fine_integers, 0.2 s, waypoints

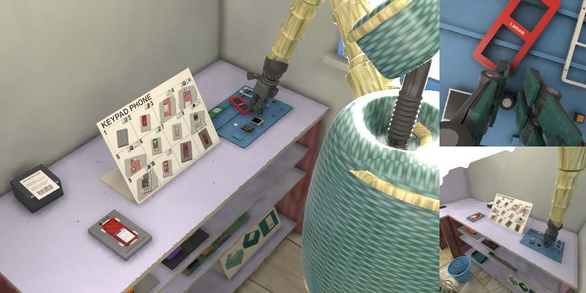R 539 -800 42, 29 -11 -95, -33 -94 1, 19. Camera 111 826 1264, 26 -71 -65, -94 -34 1
53917,-79952,4222,30005,-5142,4807,1914

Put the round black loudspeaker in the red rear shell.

53969,-79944,4354,30023,-5144,4791,1673
